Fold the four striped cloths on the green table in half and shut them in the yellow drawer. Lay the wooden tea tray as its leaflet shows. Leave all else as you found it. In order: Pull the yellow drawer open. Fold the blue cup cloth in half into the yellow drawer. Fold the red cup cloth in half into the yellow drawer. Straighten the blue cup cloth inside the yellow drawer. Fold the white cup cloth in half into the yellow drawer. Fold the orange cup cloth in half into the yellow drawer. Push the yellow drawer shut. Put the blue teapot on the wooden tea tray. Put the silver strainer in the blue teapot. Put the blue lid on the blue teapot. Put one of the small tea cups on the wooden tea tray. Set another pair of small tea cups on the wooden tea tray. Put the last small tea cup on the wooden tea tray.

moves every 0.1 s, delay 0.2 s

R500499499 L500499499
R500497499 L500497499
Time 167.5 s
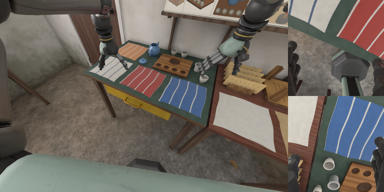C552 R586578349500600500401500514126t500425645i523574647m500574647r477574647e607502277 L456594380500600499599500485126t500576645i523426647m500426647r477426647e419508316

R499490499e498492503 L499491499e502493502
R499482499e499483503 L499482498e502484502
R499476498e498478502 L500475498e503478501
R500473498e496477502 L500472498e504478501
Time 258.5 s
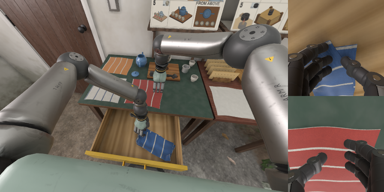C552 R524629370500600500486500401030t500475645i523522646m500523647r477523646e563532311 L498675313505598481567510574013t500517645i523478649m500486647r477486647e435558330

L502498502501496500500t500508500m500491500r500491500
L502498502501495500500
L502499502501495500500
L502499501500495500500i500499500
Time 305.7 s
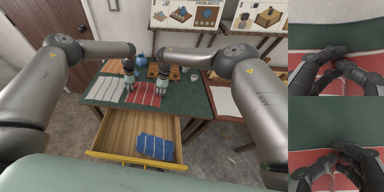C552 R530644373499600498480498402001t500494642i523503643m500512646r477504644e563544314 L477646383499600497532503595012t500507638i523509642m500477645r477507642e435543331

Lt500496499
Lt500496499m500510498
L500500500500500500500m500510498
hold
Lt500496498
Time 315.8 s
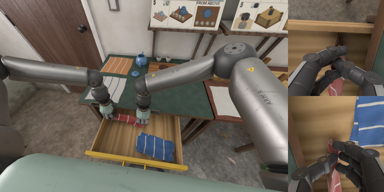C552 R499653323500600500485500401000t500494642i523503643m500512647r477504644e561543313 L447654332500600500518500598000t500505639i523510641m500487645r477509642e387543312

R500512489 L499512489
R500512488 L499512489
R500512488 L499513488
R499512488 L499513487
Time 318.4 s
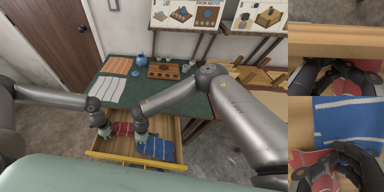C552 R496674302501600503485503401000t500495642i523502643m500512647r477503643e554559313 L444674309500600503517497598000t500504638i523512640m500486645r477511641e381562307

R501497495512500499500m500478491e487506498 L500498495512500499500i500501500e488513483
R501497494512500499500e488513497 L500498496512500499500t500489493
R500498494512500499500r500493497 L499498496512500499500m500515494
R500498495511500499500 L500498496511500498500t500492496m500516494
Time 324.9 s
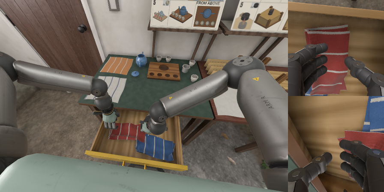C552 R502657319483588544476540411013t500484645i523515646m500515647r477515646e574554312 L452659321500600500514501599030t500524645i523477646m500477646r477477646e390548315

R494514502506502503500 L499516497
R495513503505501503500 L499515497
R496513503505501503500 L499513498500500500500
R497511503504501502500 L499511498
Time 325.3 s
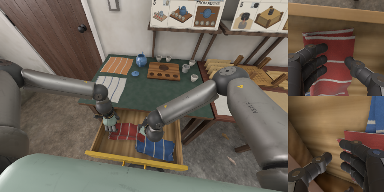C552 R499664321481583553472547416013t500484645i523515646m500515647r477515646e570562312 L450667320500600498514502599030t500524645i523477646m500477646r477477646e389555314

R498506500503500501500 L500506499
L500502499
hold
hold
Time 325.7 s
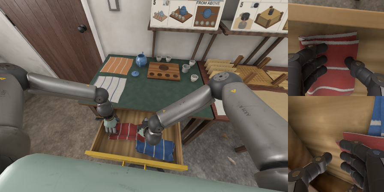C552 R498669322479579558470551420013t500484645i523515646m500515647r477515646e569566312 L450672320500600498514502599030t500524645i523477646m500477646r477477646e390558314

R500500499 L501500499
R500502499 L501502500
R500503499 L501503500
R501503499499501500500 L501504499
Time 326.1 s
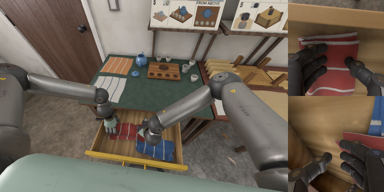C552 R497669322479579558470551420013t500484645i523515646m500515647r477515646e569566312 L450673320500600498514502599030t500524645i523477646m500477646r477477646e390558314

R500503498e496499501 L500504499
R500504498e496499501 L500503500
R500503499 L500503500
R501503499 L501503499
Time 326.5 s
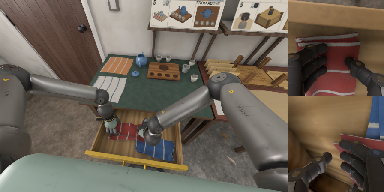C552 R497671322480579558469551419013t500484645i523515646m500515647r477515646e568567312 L450675320500600498514502599030t500524645i523477646m500477646r477477646e390559315

hold
hold
hold
hold
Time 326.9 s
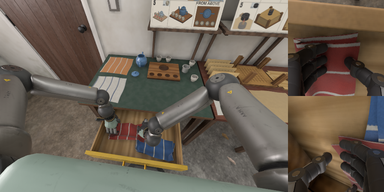C552 R497672322480579558469551419013t500484645i523515646m500515647r477515646e567568312 L450676320500600499514501599029t500524645i523477646m500477646r477477646e391560315

Lt500501500
Lt500502501
R500500499
hold
R501500499
R501500500
R500500502
R499499504
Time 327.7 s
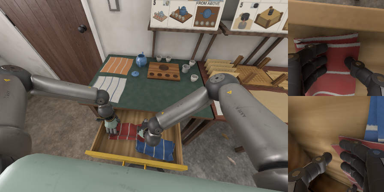C552 R497672322480579558469551420013t500484645i523515646m500515647r477515646e567568312 L450676320500600499514501599029t500524645i523477646m500477646r477477646e391560315

R499499505 Lt500502501
R500500505
R500500505
R499500505
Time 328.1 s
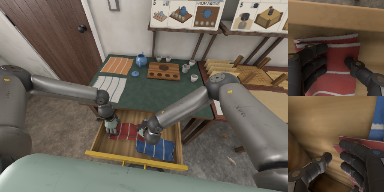C552 R497672324480579558469551420013t500484645i523515646m500515647r477515646e567567312 L450676320500600499514501599029t500524645i523477646m500477646r477477646e391560315

R499500506
R499500506i500501501
R499500505
R499499504i500502501 Lt500503501
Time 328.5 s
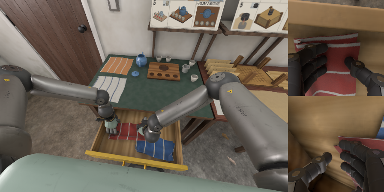C552 R497673327480579558469551420013t500484645i523514646m500515647r477515646e567566312 L450676320500600499514501599030t500524645i523477646m500477646r477477646e391560315

R500499504i500503501
R500500503i500503501
hold
Ri500503501
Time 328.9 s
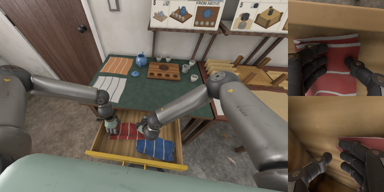C552 R496673329480579558469551419013t500484645i523514646m500515647r477515646e567566312 L450676320500600499514501599030t500524645i523477646m500477646r477477646e391560315

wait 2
R500500500i500504501
R498500500
R496500501
R495500500
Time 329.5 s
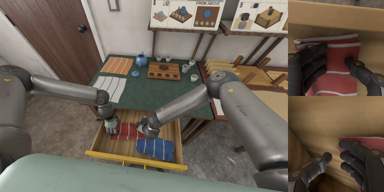C552 R496673330480579558469551420013t500484645i523514646m500515647r477515646e567566312 L450676320500600499514501599030t500524645i523477646m500477646r477477646e391560315

R495500500i500504502
R495500501
R495500501
R496500500i500505502
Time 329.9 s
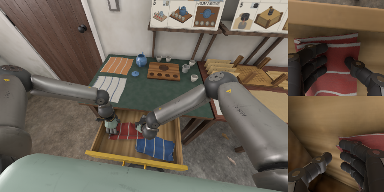C552 R494673330480579558469551419013t500484645i523514646m500515647r477515646e566566312 L450676320500600499514501599030t500524645i523477646m500477646r477477646e391560315

R497500500 Lt500503500
hold
hold
Lt500503501
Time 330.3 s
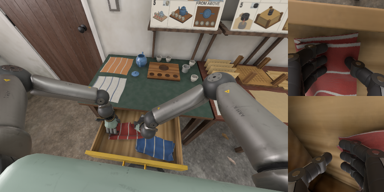C552 R492673331480579558469551419013t500484645i523514647m500515647r477515646e564567312 L450676320500600499514501599030t500525645i523477646m500477646r477477646e391560315

hold
R500497498 L501500499
R500491496i500506501 L501498499
R500487494498499499500 L501496499
R500487492494499496500i500499499 L500495499
R501489491492499494500i500496499 L500493499t500499500
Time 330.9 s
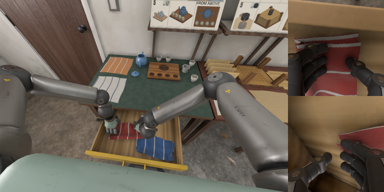C552 R492671330480579557469551419013t500484645i523518648m500515647r477515646e565567312 L450675320500600499514501599031t500526645i523477646m500477646r477477646e391560315

R501490490491499493500 L500492499
R502491490491498493500 L501492499t500498499
R504492489491498493500 L501492500
R505493489490498492500 L501492500501500500500
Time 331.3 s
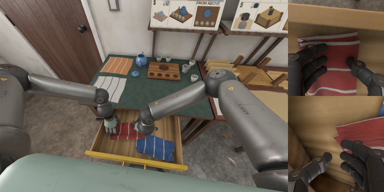C552 R492666326485586548474543414013t500484645i523517647m500515647r477515646e563564313 L450673320500600498514502599032t500527646i523477646m500477646r477477646e390559314

R506494488490499492500 L501493499t500499500
R506495488491499493500 L501493499
R506496489491499494500 L501493499
R507497490492499494500 L501494499
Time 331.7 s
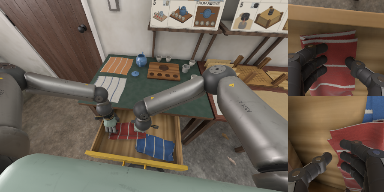C552 R494664321494594534481533407013t500484645i523516647m500515647r477515646e560560313 L450670320500600499514501599030t500525645i523477646m500477646r477477646e389557314

R507498491493498495500 L501495499
R505499493495499496500 L500496499
hold
hold
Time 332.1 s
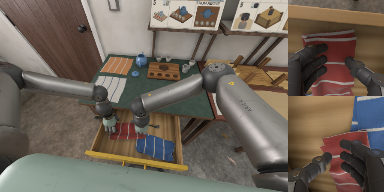C552 R497663317501597523485523404013t500484645i523516647m500515647r477515646e559559314 L450668320500600499514501599030t500525645i523477646m500477646r477477646e389556314

L501499499
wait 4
R500500500
hold
R501500499
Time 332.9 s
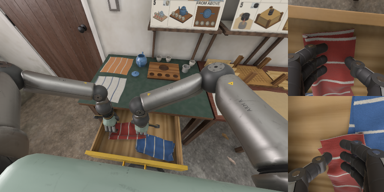C552 R497663316503598521486521403013t500484645i523516647m500515647r477515646e558558314 L450667320500600499514501599030t500525645i523477646m500477646r477477646e389556314

hold
R502499498t500498500i500501500m500502500r500502500 L501499499t500498500i500501500m500501500r500501500
R509499494498500501500t500494500i500504500m500505500r500505500e509496500 L505499498t500497499
R518498489496500501500i500505500m500506500r500506500 L510499496t500491497i500504499m500505499r500504499
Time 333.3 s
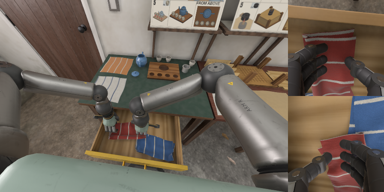C552 R497663316503598521486521403013t500484645i523516647m500515647r477515646e558559314 L450667320500600499514501599030t500525645i523477646m500477646r477477646e389556314

R524498486495499501500 L513500495t500499500i500502500m500502500r500502500
R527499484494499501500 L514500495t500494498i500503499m500503499r500503499e512500509
R529499482494500500500m500501500r500501500 L513501495t500503502i500500501m500500501r500500501
R530499481493500500500 L512501495t500502501
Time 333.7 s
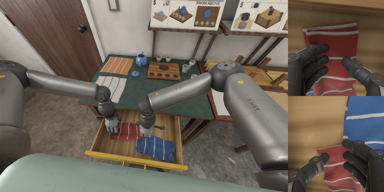C552 R505662311501599515486515402024t500479645i523520647m500520647r477520646e565557313 L454667319500600499514501599022t500520644i523480646m500480646r477480646e391556316

R531499481493500501500 L511502495
R531500481493500501500 L509503496
R530502482494500501500 L508505497
R529504482496500500500 L506507498
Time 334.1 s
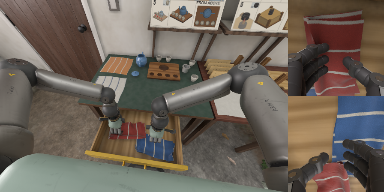C552 R518662303500600505486505401025t500478645i523520647m500521647r477521646e579557311 L459668317500600499514501599024t500521645i523479647m500480647r477479647e396557319

R527509483498500500500 L505510498
R524513485498500500500e521507490 L504512497
R521514487e517506491 L503511498
R517513489 L501510499
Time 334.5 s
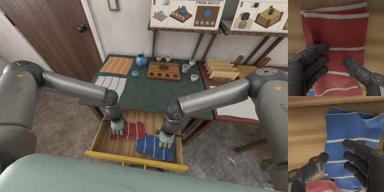C552 R530665295499600499486499401025t500478645i523520647m500521647r477521646e592559306 L461672316500600499514501599024t500522645i523479647m500480647r477479647e399559320

R510508493 L500506499
hold
Lm500499500
hold
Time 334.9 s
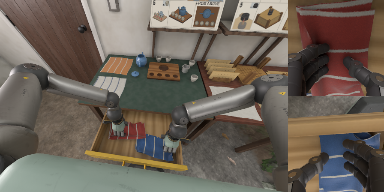C552 R535670292499600499486499401025t500478645i523520647m500521647r477521646e598562303 L462676316500600499514501599024t500522645i523480647m500480647r477480647e400562321

Li500499500r500499500
L500500499500500500500
hold
Lm500498500
Li500499500
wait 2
L501500502
L501500505
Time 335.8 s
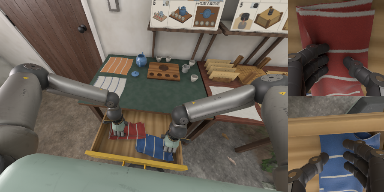C552 R535670292500600499486499401025t500478645i523520647m500521647r477521646e598562303 L462676316500600499514501599025t500522645i523480646m500479646r477480646e401562321

R500499500 L501500508
L502500509500500500500m500500501
L502501510
L502501511
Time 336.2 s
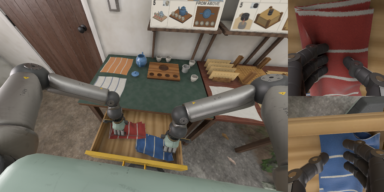C552 R535670292499600499486499401025t500478645i523520647m500521647r477521646e598562303 L462676318500600498514502599025t500522645i523479646m500479646r477479646e401562321

L501501512i500500501
L501501512
L501501511m500501500
L502501510t500501501i500501500
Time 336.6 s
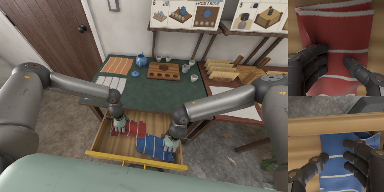C552 R535670292499600499486499401025t500478645i523520647m500521647r477521646e598562303 L463676323500600498515502599025t500522645i523478647m500478647r477479646e402562322

L501501509i500502500r500501501
L501501508t500501500m500502500
Li500502500
Li500502500r500501500
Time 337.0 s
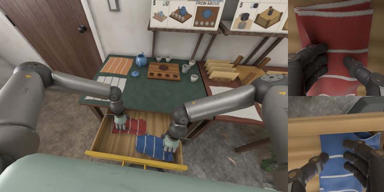C552 R535670292499600499486499401025t500478645i523520647m500521647r477521646e598562303 L463676327500600498514502599026t500522645i523478647m500479647r477479647e403562322

hold
Lr500501500
L500500500r500501500
R500500499 L500495500
R500501499 L500488500
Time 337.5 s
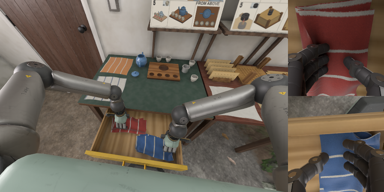C552 R535670292499600499486499401025t500478645i523520647m500521647r477521646e598562303 L464676328500600498515502599025t500522645i523480647m500480647r477479647e403562322

R500501499 L500484498i500499500e500488501
R500501499 L500483497m500499500e500487501
R500502499 L501487496501500499500e495494498
R500502499 L502491495502500497500t500499500i500503500m500502500r500503500e490499495
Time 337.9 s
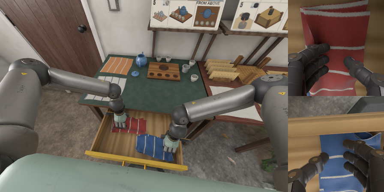C552 R535670292500600499486498401025t500478645i523520647m500521647r477521646e598562303 L464671327500600498514502599024t500523645i523480647m500480647r477480647e403558322

R500502499 L505494491503499495500t500495500i500505500m500505500r500505500e491498495
R500502499 L510494488503499494500e491501495
R500503499 L515494485504500494500e492505496
R500503499 L519496483504500493500t500498499i500503499m500502499r500503499e496507497
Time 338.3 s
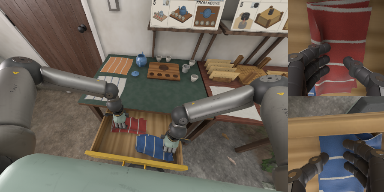C552 R535671292500600499486498401025t500478645i523520647m500521647r477521646e598562303 L465667325505600502514498599021t500521645i523483647m500482647r477483647e399556321

R500502499 L521497483504499493500t500493497i500505498m500505498r500505498e499505500
R500503499 L522498482504499493500t500499500i500501500m500501500r500501500
R500503500 L521498484504500493500t500496499i500502499m500502499r500502499
R500502499 L520499486504500493500t500494498i500503499m500503499r500503499
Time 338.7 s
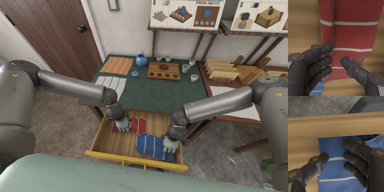C552 R535673292500600499486498401025t500478645i523520647m500521647r477521646e598563303 L474666318515599508512490599012t500516643i523487646m500486646r477487646e398558319

R500502499 L518501488503499493500t500501501i500498500m500498500r500498500
R500502499 L517502489502499494500m500498501r500497501
R500502499 L516504491502500495500i500497501
R500502500 L516505492502500495500
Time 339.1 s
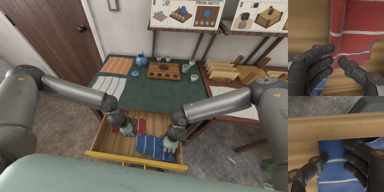C552 R535674292500600499486498401025t500478645i523520647m500521647r477521646e598564303 L482666312525596512510485598008t500513643i523488645m500487645r477488645e398563319

R500502500 L515506493502499495500
R500502499 L513506493501499495500
L512506493501500496500
R500502499499501500500 L510505495502500497500
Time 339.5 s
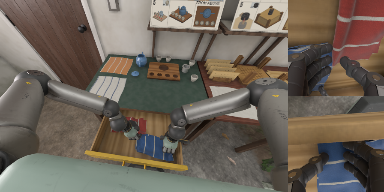C552 R535675292500600499486499401025t500478645i523520647m500521647r477521646e597565303 L489668309532594515508482598013t500516644i523485646m500485646r477485646e399568319

L507503497
R500502499500500500500 L502500499500500499500
Rt500499501
L500499499
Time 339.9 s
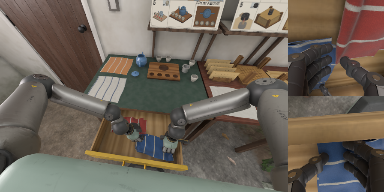C552 R535675292500600498485498401024t500478644i523520647m500521647r477521646e597565303 L493670308535592516507480598013t500516645i523485646m500485646r477485646e401572319

hold
hold
L501501498
Rt500498501 L501503498
Ri500500499 L500504498
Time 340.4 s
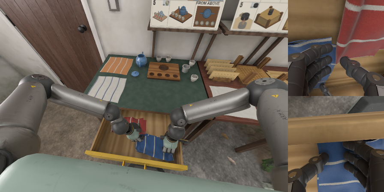C552 R535675292500600499485499401024t500479645i523520647m500521647r477521646e597565303 L492670308536592516507480598013t500516645i523485646m500485646r477485646e400572319

L500504497
L500504497500500499500
L501503498e501500500
Ri500500501 Le502499501
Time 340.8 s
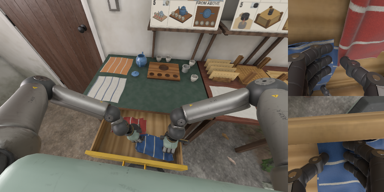C552 R535675292500600499486499401024t500479645i523520646m500521647r477521646e597565303 L493672307536592516507480598013t500516645i523485646m500485646r477485646e400574318

L501500499
Rt500497501
hold
hold
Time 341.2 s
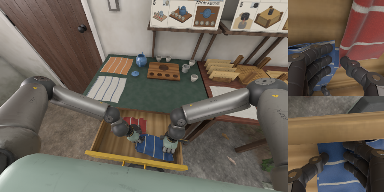C552 R535675292500600499486499401024t500478645i523520647m500521647r477521646e597565303 L493673306536592516507480598013t500516645i523486646m500485646r477485646e400574318

hold
L500500500
Li500499501
Rt500497501 L500501499
hold
L500500500
Ri500501500 L501500502i500498501
L502500504
L502500505i500498501
L503501506i500497501
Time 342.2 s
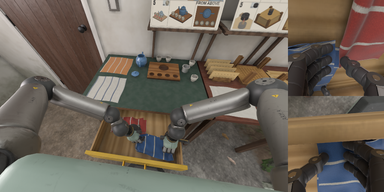C552 R535675292500600499486499401025t500478645i523520647m500521647r477521646e597565303 L493673307536592516507480598013t500516645i523486646m500485646r477485646e400574318

L503500506
Rt500496501 L503500507
L503500507
L503500507
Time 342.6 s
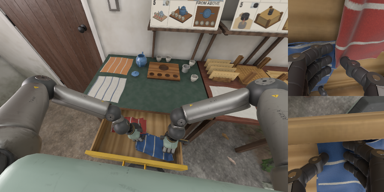C552 R535675292500600499486499401025t500478645i523520646m500521647r477521646e597565303 L494673309536592516507480598013t500516645i523485646m500485646r477485646e401574319

L503501508
L503500508
L503500507
Rt500497502 L503500507
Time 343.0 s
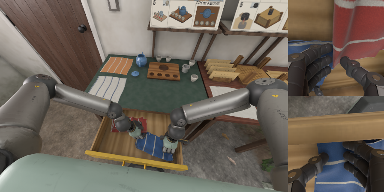C552 R535675292500600499486499401025t500478645i523520646m500521647r477521646e597565303 L495673313536592516507480598013t500516645i523485647m500485646r477485646e402573320

Ri500501501 L503500506
L503501505
L502500505
Rt500496501 L502500505
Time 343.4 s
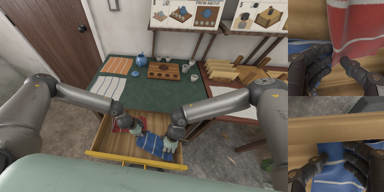C552 R535675292500600499486499401025t500478645i523520646m500521647r477521646e597565303 L496673316536592516507480598013t500516645i523484647m500485646r477485646e403573320

Ri500501500 Li500500501
hold
hold
L499500498i500499500
